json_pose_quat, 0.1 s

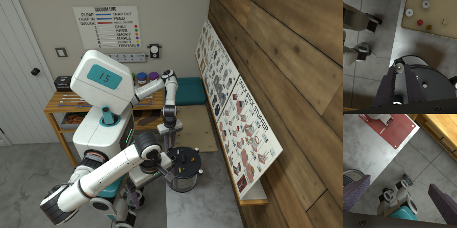R 359 -338 1294, 0 0 -100, -72 -70 0, 128. L 351 85 1065, 0 0 -100, 86 52 0, 20. Base. Camera 481 -702 1997, -11 75 -66, 99 15 -1
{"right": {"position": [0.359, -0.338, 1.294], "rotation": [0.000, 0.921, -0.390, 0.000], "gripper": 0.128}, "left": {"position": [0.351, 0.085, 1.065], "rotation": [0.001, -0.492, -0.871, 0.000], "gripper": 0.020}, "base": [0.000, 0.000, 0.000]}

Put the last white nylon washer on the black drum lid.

{"right": {"position": [0.359, -0.338, 1.295]}, "left": {"position": [0.351, 0.085, 1.060], "gripper": 0.000}}
